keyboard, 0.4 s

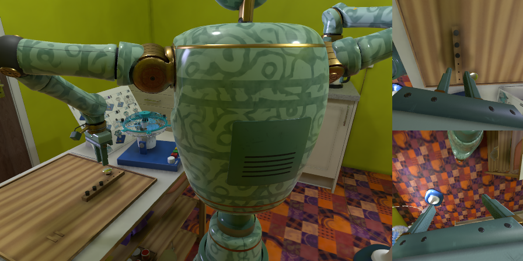R 484 172 942, -1 100 0, -91 -1 41, 110. L -346 455 804, 2 100 0, -74 1 67, 29. Base. Camera 573, 0 38 92, 100 0 0

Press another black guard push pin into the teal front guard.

L> a8 f34 s15
